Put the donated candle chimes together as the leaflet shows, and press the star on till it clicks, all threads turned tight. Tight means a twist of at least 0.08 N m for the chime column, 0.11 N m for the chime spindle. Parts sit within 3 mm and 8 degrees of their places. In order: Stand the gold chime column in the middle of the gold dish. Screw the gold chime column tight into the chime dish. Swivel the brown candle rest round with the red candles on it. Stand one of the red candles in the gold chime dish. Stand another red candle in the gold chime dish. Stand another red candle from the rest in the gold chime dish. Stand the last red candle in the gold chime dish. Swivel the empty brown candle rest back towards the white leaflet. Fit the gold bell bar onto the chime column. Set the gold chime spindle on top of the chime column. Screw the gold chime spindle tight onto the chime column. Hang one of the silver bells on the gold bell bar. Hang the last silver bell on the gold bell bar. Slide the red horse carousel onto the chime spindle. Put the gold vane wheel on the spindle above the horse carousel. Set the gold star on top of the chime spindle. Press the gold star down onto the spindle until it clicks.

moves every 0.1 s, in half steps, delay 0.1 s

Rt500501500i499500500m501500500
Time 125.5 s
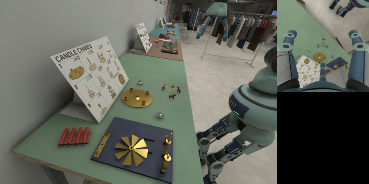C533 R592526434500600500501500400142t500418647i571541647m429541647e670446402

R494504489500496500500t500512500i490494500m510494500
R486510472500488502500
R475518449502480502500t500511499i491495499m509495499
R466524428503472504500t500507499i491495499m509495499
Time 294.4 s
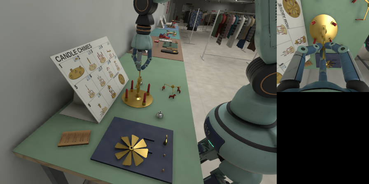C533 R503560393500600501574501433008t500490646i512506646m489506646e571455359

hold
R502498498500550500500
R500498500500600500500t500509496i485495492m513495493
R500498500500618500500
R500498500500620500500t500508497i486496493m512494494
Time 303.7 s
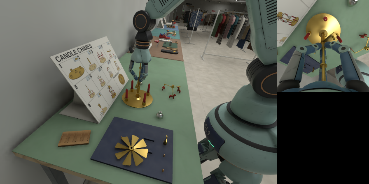C533 R503574392500600500599500488011t500487646i514506647m489506647e565459362

R500506502500528500500
hold
hold
R500504502t500504498i493498497m506498497
R500502502500494500500t500499500i500499500m501500500
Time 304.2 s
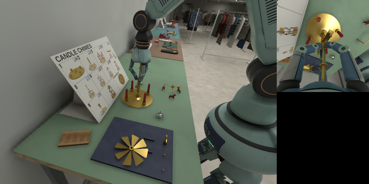C533 R503574392499600500597500476011t500488646i514506647m489506647e565459362

R502502502500452500500t500498500i502501500m498501500
R502502502502408500500t500496500i504502500m497502500
R500502502502386500500t500496500
R500502500500380500500i502501500
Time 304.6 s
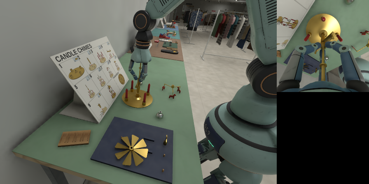C533 R503574393499600500599501511016t500485646i515507647m486507647e565459362

R500502500500378498500m499501500
R502502500500380498500m498501500
R500502500500380500500i500501500
R500502500500380500500i499501500
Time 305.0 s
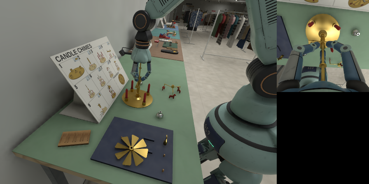C533 R503574393500600500553500585021t500482646i517508647m484509647e565459362

R500502500500378500500t500499501
R500502500500380500500
R502502502500380500500t500499500
R502502502500378498500
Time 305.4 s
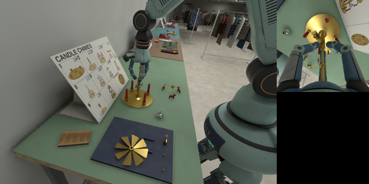C533 R503574393499600500458500591022t500481647i517509647m483509647e565459362

R500502500500378498500
R500502500500380500500
R500502500500382500500
R500502500500380500500
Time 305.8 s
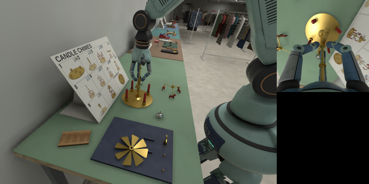C533 R503574393500600500406500533022t500481647i516509647m483509647e565459362

R500502500500380500500
R500502500500382500500
R500502500500382500500
R500502500502380500500
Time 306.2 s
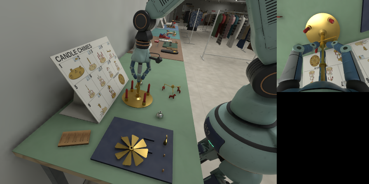C533 R503574393500600500415499447022t500481647i516509647m483509647e565459362

R500502500502378500500
R500502500500380500500
R500502500500380500500
R502502500500380500500
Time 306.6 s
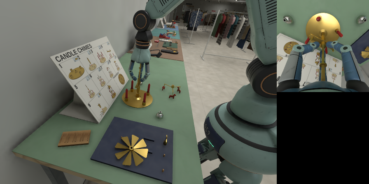C533 R503574393499600500499500400022t500481647i516509647m483509647e565459362

R502506500502380500500
R500508500502390500500
R500508500500430500500
hold
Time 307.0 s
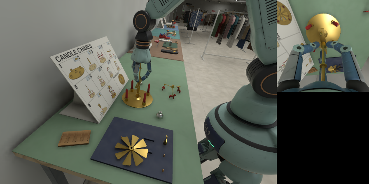C533 R503574393499600500573501432022t500481647i516509647m483509647e565459362

R500506500500496498500
hold
hold
Rt500505500i495497500m505497500
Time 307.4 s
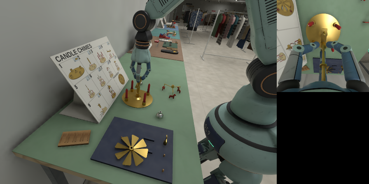C533 R503574393500600500577500436022t500481647i516509647m483509647e564459362

hold
Rt500505500i495497499m506497499
Rt500505500i499499499m506497499
Rt500505500m501500499
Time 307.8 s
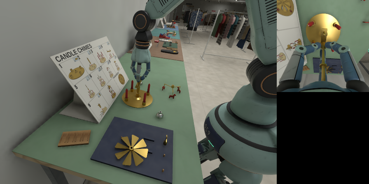C533 R503574393500600500577500436013t500486647i514508647m487507647e564459362

Rt500502499i495497498m505498498
Rt500505497i490494495m509495495
Rt500507495i486492493m513492493
R502506500500510500500i487493493
R500506500500552500500m512493493
R500506502500596500500t500508496m512494493
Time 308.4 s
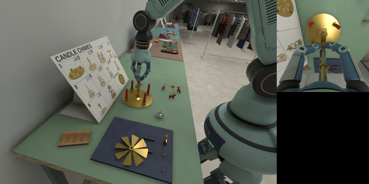C533 R503574393500600500566500425011t500487646i513506647m488507647e564459362

R500506502500618500500i487495494
R500506502500622500500
R500506502498622500500
R500506502498624500500
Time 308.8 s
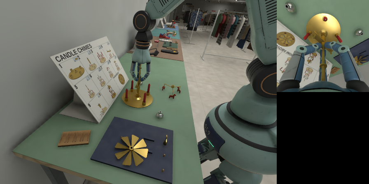C533 R503574393500600500496500400011t500487646i513506647m489507647e565459362

R502506502500624500500
R502506502500622498500
R502506502498624500500
R502506500498624500500
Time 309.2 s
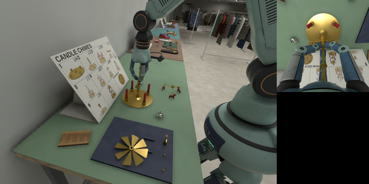C533 R504574393500600500419500441011t500487646i513506647m489507647e565459363

R502506500500622500500i486496493m511492493
R500506500500624500500
R502506500498624500500
R502506502498624500500
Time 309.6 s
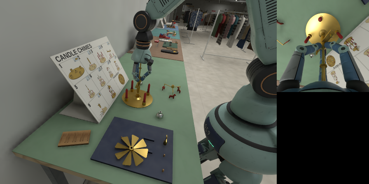C533 R504574393500600500407500536011t500487646i513506647m488506647e565459362

R502506500500624500500
R502506500500624500500
R500508500498624500500
R500508500498622500500
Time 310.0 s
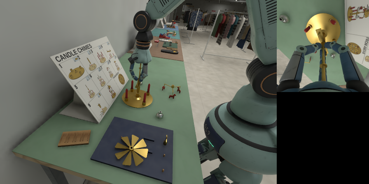C533 R504574393500600500460500592011t500487646i513506647m488506647e565459362

R502506500500620500500
R500506500500622500500
R500508500500622500500
R500508500500624500500
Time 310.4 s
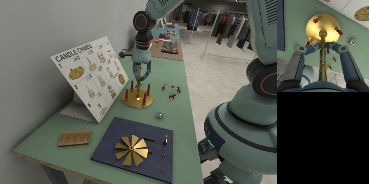C533 R504574392500600500556500583011t500487646i513506647m488506647e565459362

R500506500500624500500
R500508500500624500500
R500508500500622500500
R500508500500616500500
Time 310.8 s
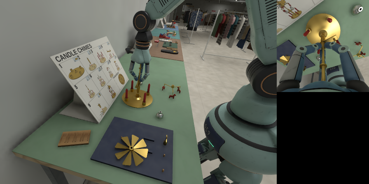C533 R503574392500600500598500519011t500487646i513507647m488506647e564459362

R500508500500574500500
R500506500500528500500
hold
hold
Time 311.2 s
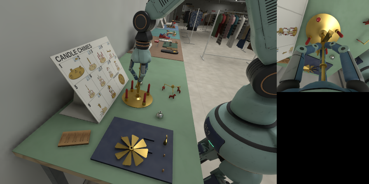C533 R503574393500600500597500476011t500487646i513507647m488506647e564459362

R500504500500502500500t500504498i493498497m506497497
R500502500500494500500t500499500i500499500m501500500
R500502500500452500500t500498500i502501500m498501500
R502502500500406500500t500496500i503502500m497502500
R502502500500384500500t500496500i503502500m497502500
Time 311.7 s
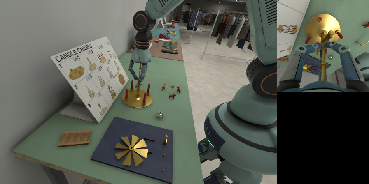C533 R503574393500600500600500501015t500485646i514508647m486507647e565459362

R500502500500382500500t500497500i502501500
R500502500500380500500m498501500
R500504500500382500500t500499500
R500504500500380500500
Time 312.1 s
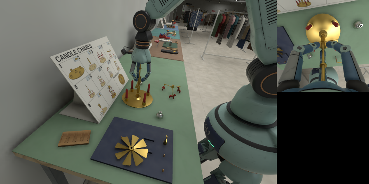C533 R503574392500600500571500571020t500482646i516509647m484509647e565459362

R500502500500380500500
R500502500500380500500
R500504500500382500500
R500504500500382500500
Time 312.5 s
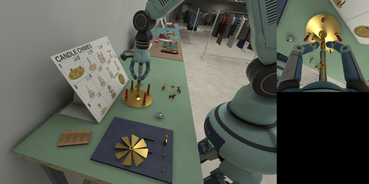C533 R503574392500600500479500598021t500481646i516509647m483509647e565459362

R502502502500378500500
R502502502500378500500
R500504500502380500500
R500504500502380500500
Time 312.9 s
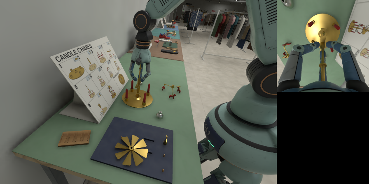C533 R504574393499600500410500544021t500481646i516509647m483509647e565459362

R500502500500380498500
R500502500500380498500
R500504500500378500500
R500502500500382500500
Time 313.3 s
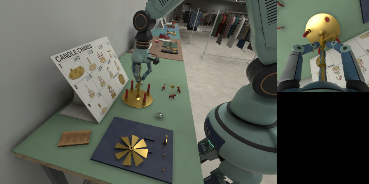C533 R503574393500600500406500467021t500481646i516509647m483509647e565459362

R500502500500380500500
R500504500500382500500
R500502500502380500500
R500502500502378500500
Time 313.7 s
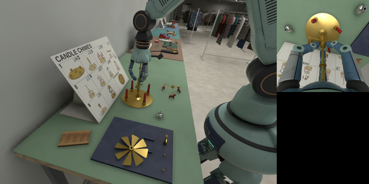C533 R503574393500600500466499406021t500481646i516509647m483509647e565459362

R500504500500378500500
R500506500500382500500
R502508500500390500500
R502508500500430500500
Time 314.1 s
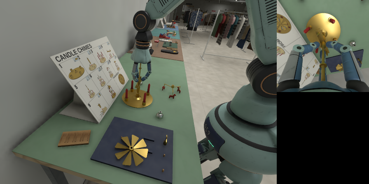C533 R503574393499600500561500421021t500481646i516509647m483509647e565459362

hold
hold
hold
R500508500500500500500t500504500i494497499m506497499
hold
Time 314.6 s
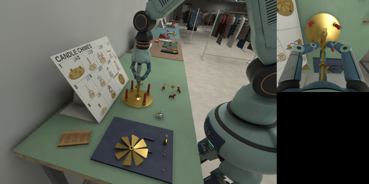C533 R503574393499600500576500435021t500481646i516509647m483509647e565459362

Rt500504501
Rt500504500i500501500m504498500
Rt500505500m500501500
Rt500502499i495498498m503498498
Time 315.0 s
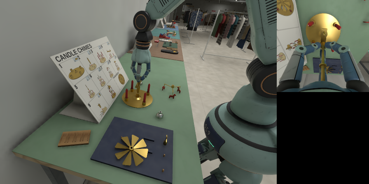C533 R503574393499600500577500436013t500486647i514508647m488507647e565459362

Rt500505497i490494495m508496495
Rt500507495i486492493m512493493
R500508500500528498500t500508496
R500508500500576498500i488493494
R500508502500610500500
R500508502500620500500
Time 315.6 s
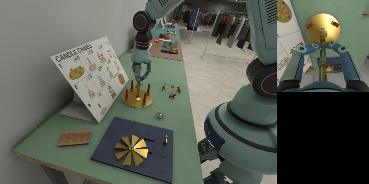C533 R503575393500600500550500413011t500487646i513506647m489507646e564459362

R500508502498622500500i487495493
R502508502498622500500
R502508502500622500500
R502508502500626498500
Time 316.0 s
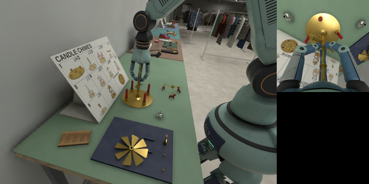C533 R504575393499600500475500403011t500487646i513506647m489507646e564459363

R502508502498624500500
R502508502498622500500
R502508500500622500500
R502508500500624500500
